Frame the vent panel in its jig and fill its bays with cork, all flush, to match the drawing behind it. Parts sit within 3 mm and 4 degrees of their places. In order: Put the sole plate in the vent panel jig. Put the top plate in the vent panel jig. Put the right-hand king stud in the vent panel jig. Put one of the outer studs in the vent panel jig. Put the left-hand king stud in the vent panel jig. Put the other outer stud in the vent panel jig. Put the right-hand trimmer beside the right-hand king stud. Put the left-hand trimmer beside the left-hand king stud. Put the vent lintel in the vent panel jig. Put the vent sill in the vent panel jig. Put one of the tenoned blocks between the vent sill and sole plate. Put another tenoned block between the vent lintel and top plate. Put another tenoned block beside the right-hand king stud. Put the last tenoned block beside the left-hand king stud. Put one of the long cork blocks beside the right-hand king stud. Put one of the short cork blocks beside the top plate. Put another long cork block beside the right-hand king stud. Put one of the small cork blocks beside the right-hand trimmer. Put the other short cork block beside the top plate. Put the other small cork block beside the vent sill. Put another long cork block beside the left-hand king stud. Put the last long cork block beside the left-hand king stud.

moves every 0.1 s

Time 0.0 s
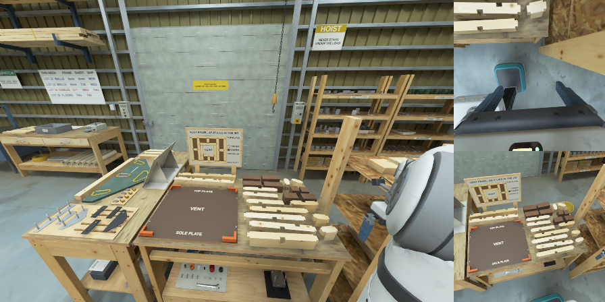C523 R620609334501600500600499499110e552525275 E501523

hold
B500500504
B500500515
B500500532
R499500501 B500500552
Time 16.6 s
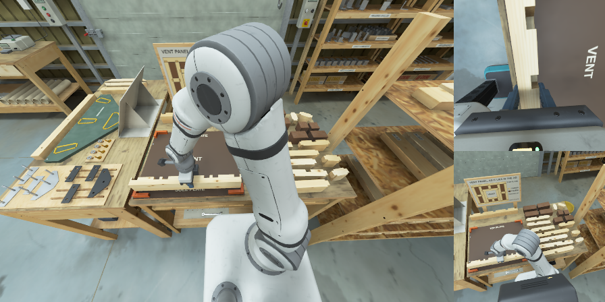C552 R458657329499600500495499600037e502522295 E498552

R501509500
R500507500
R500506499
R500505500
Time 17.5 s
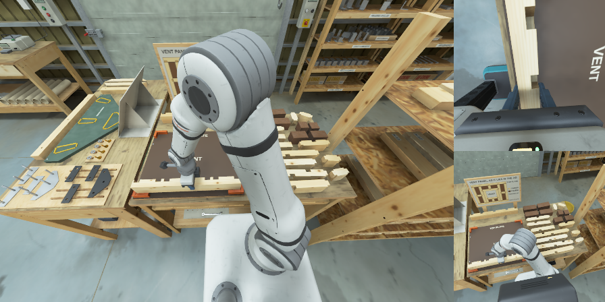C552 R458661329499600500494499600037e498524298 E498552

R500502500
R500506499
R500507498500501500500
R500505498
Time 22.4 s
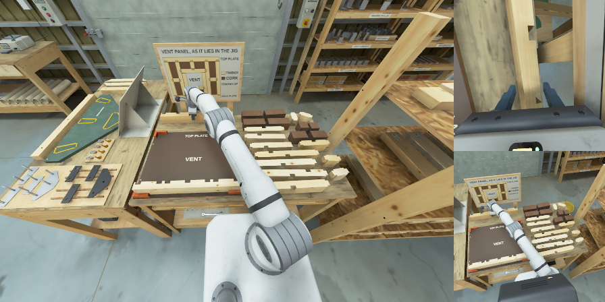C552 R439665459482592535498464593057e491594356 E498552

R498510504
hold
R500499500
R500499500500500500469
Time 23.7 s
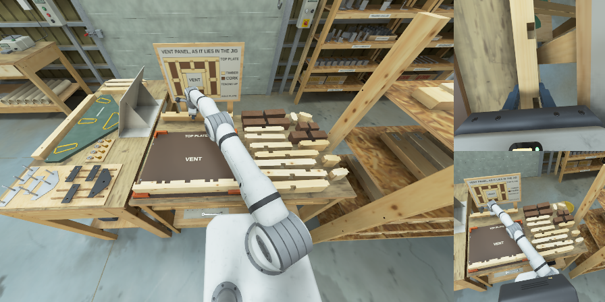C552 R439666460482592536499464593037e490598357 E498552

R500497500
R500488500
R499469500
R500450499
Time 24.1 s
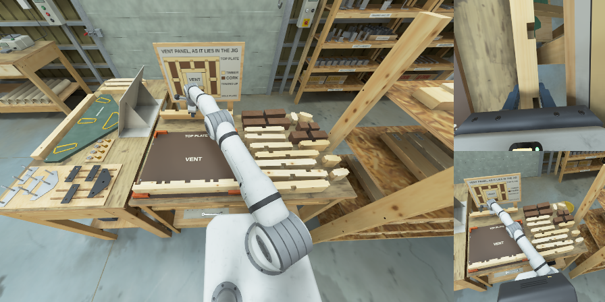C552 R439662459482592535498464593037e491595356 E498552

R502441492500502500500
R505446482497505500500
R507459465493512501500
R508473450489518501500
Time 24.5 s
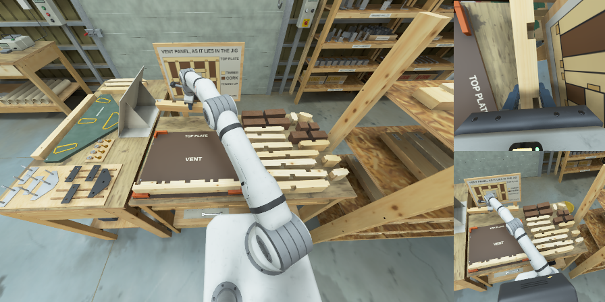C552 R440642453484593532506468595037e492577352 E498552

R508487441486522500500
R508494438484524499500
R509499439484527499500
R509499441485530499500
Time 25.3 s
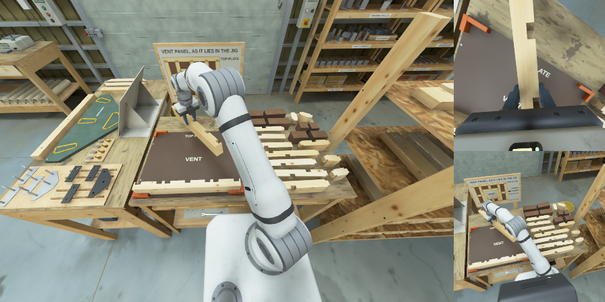C552 R448639410499600504582499557037e494549334 E498552

R505499482495537499500
R505499488496537499500
R504499494498537499500
R504498497499536500500
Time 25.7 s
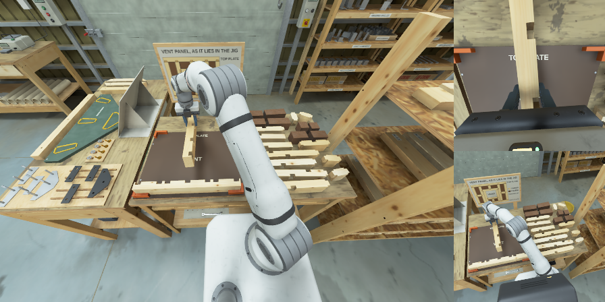C552 R449640406501600500600499506037e495547332 E498552

R504498499500536500500
R505498501500536499500
R504498503500536499500
R504498504501536499500
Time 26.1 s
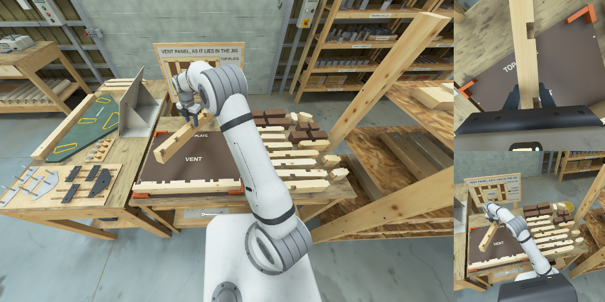C552 R451639406501600500592499461037e495547333 E498552

R504498506501537498500
R504498508501537497500
R504498512502536496500
R505500515503536494500
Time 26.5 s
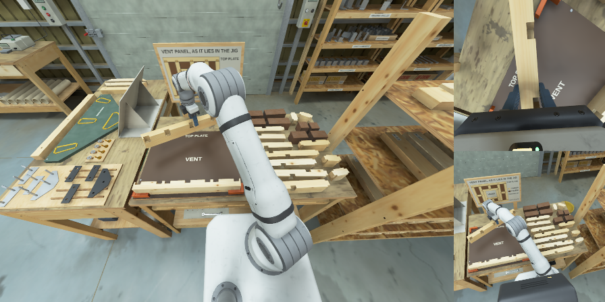C552 R453639411507600501554497416037e495550335 E498552

R505504517505536493500
R504512518505534493500
R503523515504526495500
R503531510503517497500
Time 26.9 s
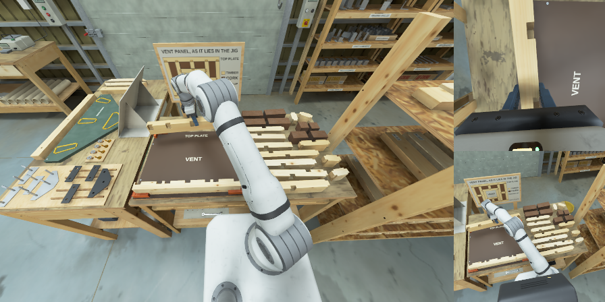C552 R454647417516599501512499401037e491559340 E498552

R502527505502508498500
R500517501501503500500
R499506499
hold
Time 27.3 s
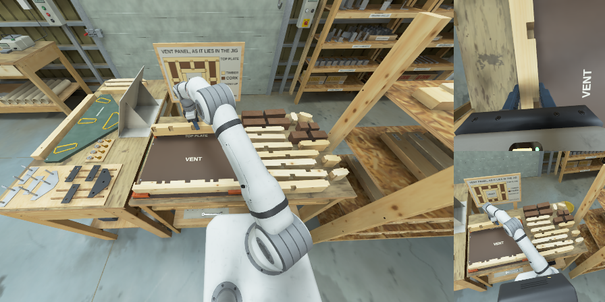C552 R454654418517599502507500400037e490563343 E498552

R501498499500500500500
hold
R500498500500501500500
hold
hold
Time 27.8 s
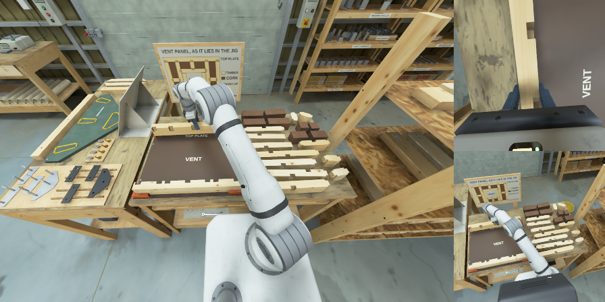C552 R455654418518598501506500400037e490564343 E498552

hold
hold
R500497499
hold
R500497499
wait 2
R500498499500501501500
R500498499501502502500
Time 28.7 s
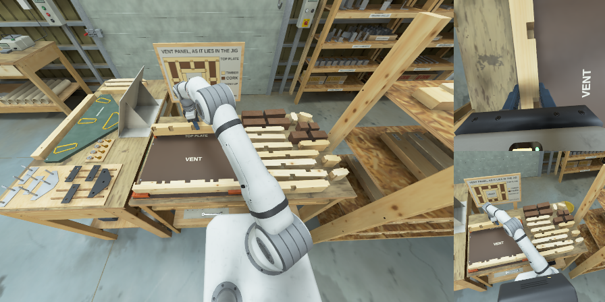C552 R455653418518598501506500400037e490563343 E498552

hold
hold
R500498500
hold
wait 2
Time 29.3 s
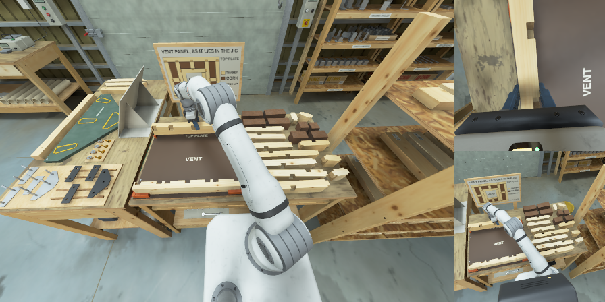C552 R455653418516599502504501400037e490563343 E498552

R500502500
R500506500499500500500
R500509499
R500508499
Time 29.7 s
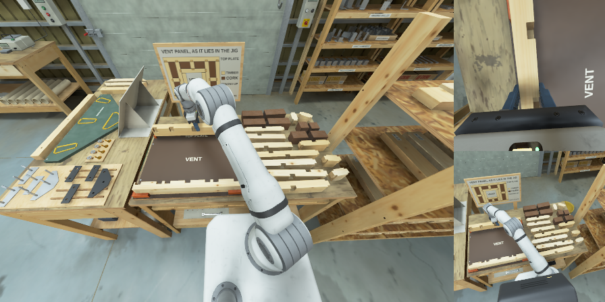C552 R455657418517599501504500400037e490564343 E498552

R500506499
R500504500
R500502500
hold
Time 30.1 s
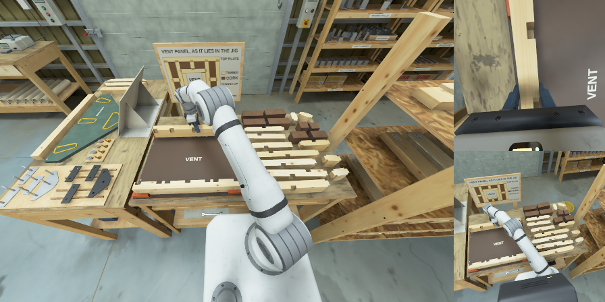C552 R455659418517599501504500400037e489566344 E498552

hold
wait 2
R500502499
R500506499
R500507500
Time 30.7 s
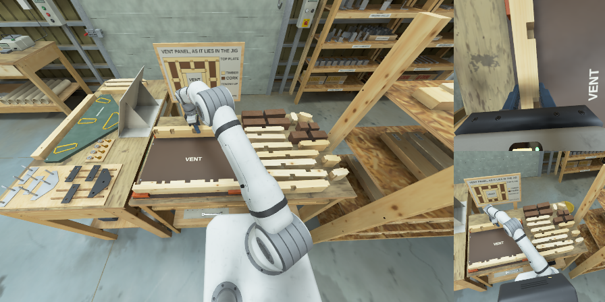C552 R455661418517599501504500400037e489566344 E498552

R500505502
R500503503501500501500
R500503502501500501511
hold
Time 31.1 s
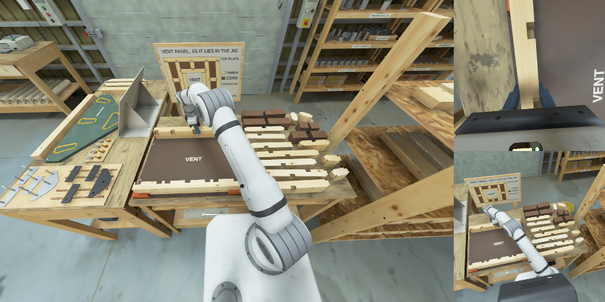C552 R455663419516599502505501400037e489568345 E498552

R500499500500500500500
hold
R500500500
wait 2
R500493500
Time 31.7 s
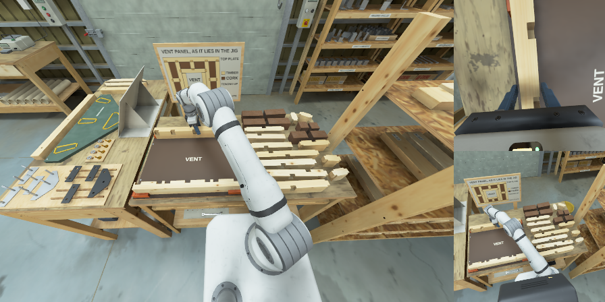C552 R455663419516599502505501400048e489568345 E498552

R500484499500500500486
R501469499
R505460497
R520466489500500501500
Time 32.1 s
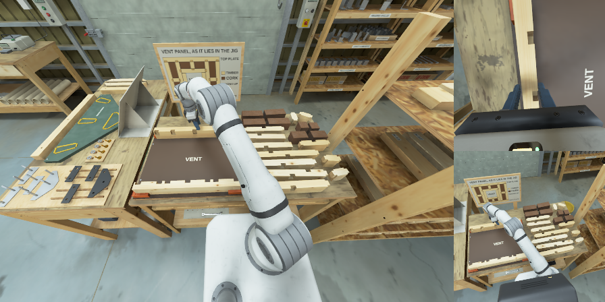C552 R455654419516599502505501400037e491562343 E498552

R536480479
R547492472500501502500
R548497471
R548501471499501501500
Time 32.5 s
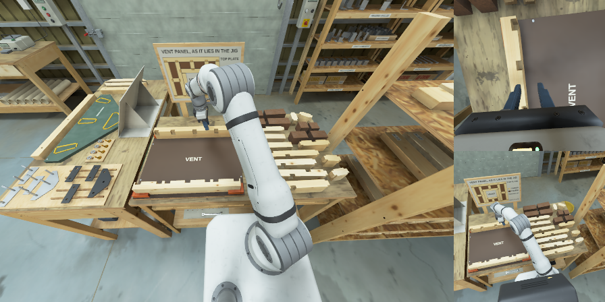C552 R472647409514599502504502400034e501546335 E498552

R548501471499500501500
R548501471499500502500
R548500471500500502500
R548501472500501502500
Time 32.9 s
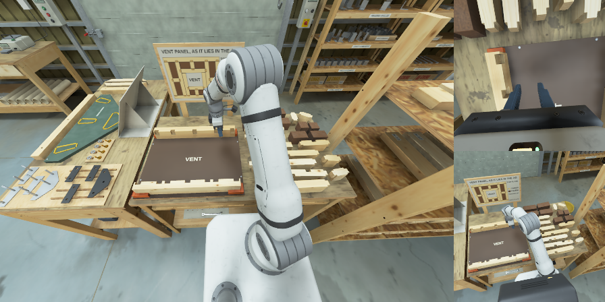C552 R491648398511599502504501400034e512535327 E498552

R548501472
R548501472499501501500
R548500471499500501500
R548501471500500502500
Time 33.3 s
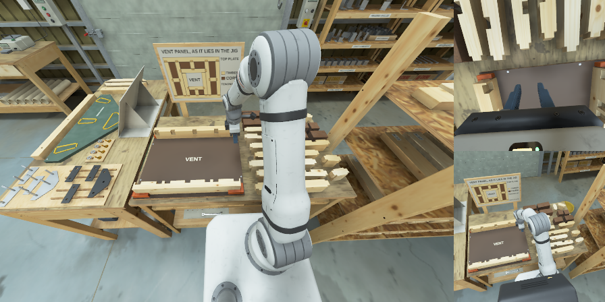C552 R511648387509600501503501400034e522528320 E498552

R548501471
R548501471500501501500
R547501472499501501500
R547501472499500502500
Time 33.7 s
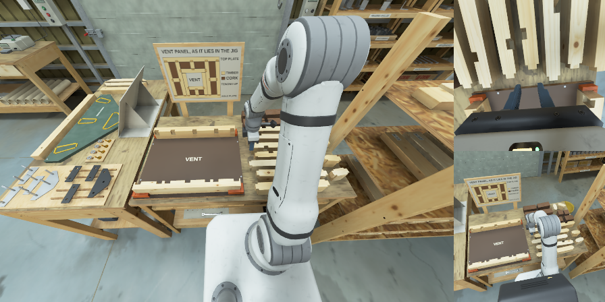C552 R531649375506600501502501400034e532523312 E498552

R548501472
R548501471500501501500
R548501471500501501500
R548501471
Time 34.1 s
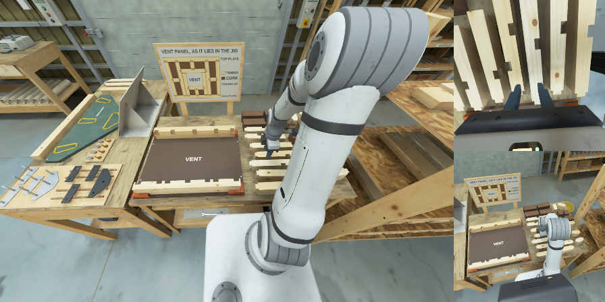C552 R550650364504600501502501400034e540520305 E498552

R548501472500500502500
R547503472
R546505473499501501500
R539510477499501501500
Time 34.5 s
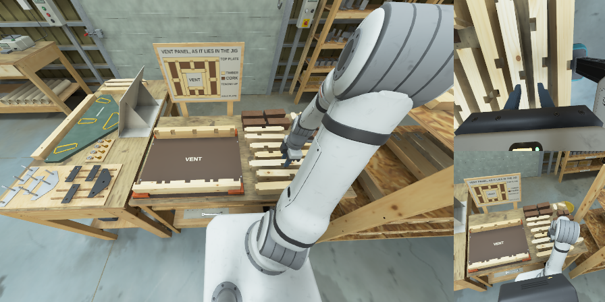C552 R569651353501600501502501400034e548519300 E498552

R530515483
R518516490
R508513496
R502507499
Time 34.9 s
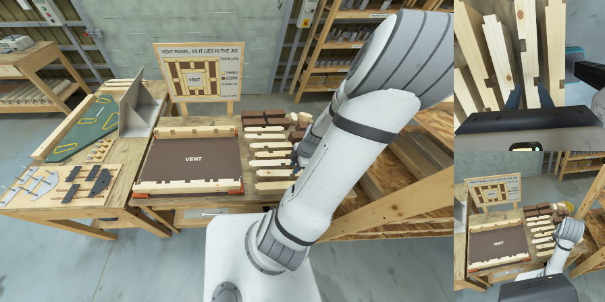C552 R578657348500600501501501400034e554521303 E498552

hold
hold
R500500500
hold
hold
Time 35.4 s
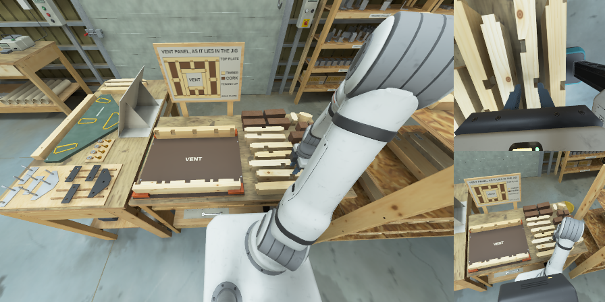C552 R578658348500600501501501400034e554521303 E498552

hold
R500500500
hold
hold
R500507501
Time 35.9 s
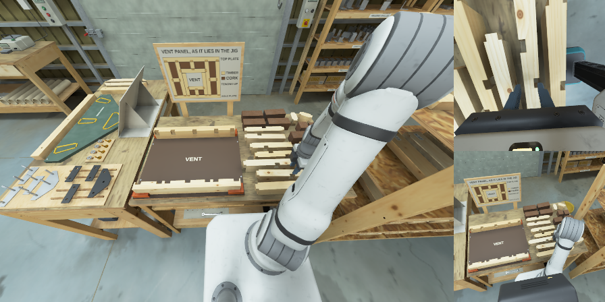C552 R578658348501600501501501400034e554521304 E498552

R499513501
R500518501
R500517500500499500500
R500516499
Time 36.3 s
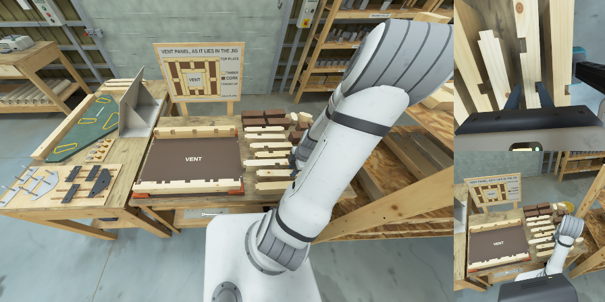C552 R578664348500600500501500400034e557524309 E498552

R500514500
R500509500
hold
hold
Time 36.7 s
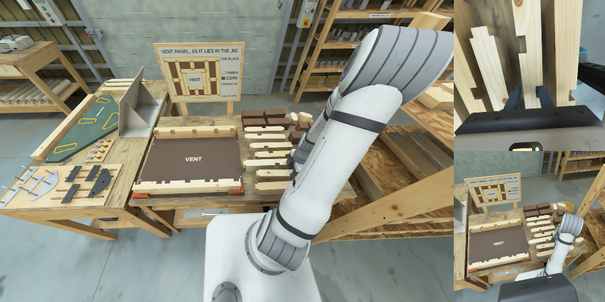C552 R578668348500600500502500400034e559526312 E498552

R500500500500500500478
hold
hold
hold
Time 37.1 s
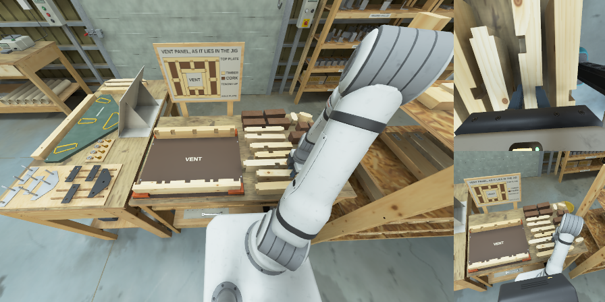C552 R578668348500600500502500400024e559526312 E498552

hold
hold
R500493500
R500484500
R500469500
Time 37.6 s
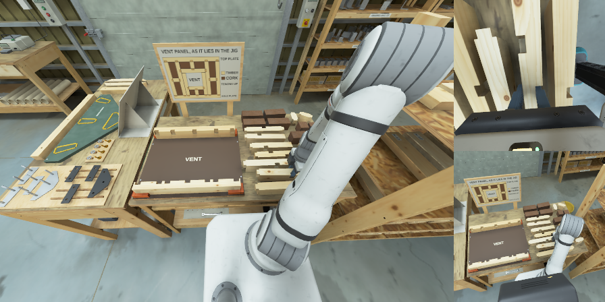C552 R578664348500600500502500400024e557525310 E498552

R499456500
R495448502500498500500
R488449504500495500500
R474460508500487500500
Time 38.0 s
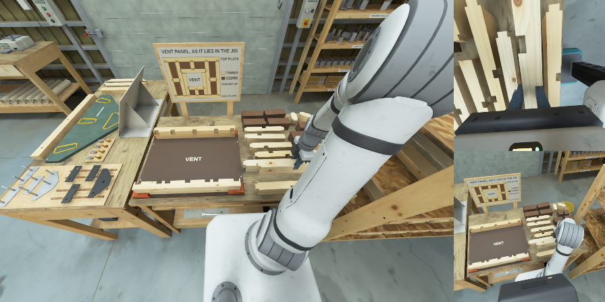C552 R576647349500600501505501400024e549517295 E498552

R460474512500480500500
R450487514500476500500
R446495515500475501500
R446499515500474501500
